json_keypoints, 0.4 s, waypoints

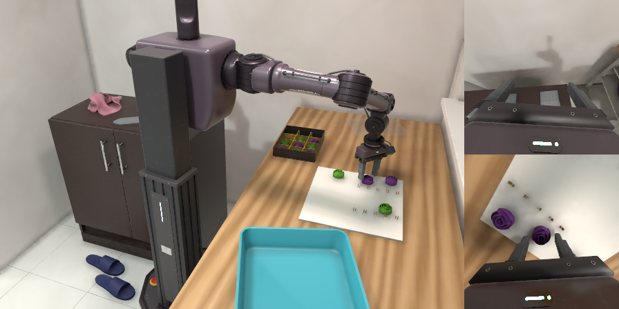R 344 -565 44, 0 0 -100, -82 57 0, 54. L 571 344 234, 73 18 -66, 8 -98 -18, 110. Base. Camera -956 -776 809, 75 46 -48, 51 -86 -2
{"right": {"points": [343.8, -565.0, 164.4, 374.1, -585.9, 44.4, 313.6, -543.9, 44.4]}, "left": {"points": [482.8, 323.0, 312.5, 575.6, 280.5, 221.9, 565.6, 408.0, 245.2]}, "base": [0.0, 0.0, 0.000]}

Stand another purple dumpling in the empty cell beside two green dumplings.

{"right": {"points": [343.6, -565.0, 150.5, 371.4, -584.2, 30.5, 315.9, -545.6, 30.5]}, "left": {"points": [483.1, 323.0, 312.5, 575.9, 280.5, 221.9, 565.9, 408.0, 245.1]}}
